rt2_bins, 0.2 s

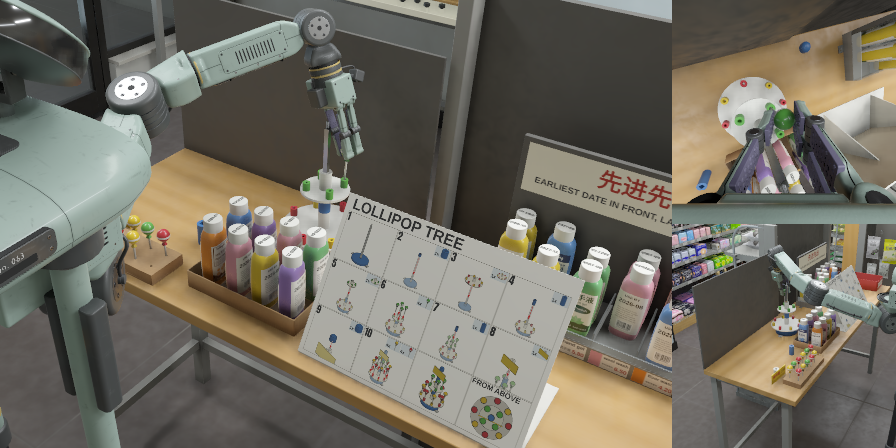R 823 -127 235, -1 -34 -94, -33 -88 33, 24. Base. Camera -383 -745 946, 74 39 -55, 49 -87 4

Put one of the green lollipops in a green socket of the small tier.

0 128 128 122 128 128 128 224 128 128 128
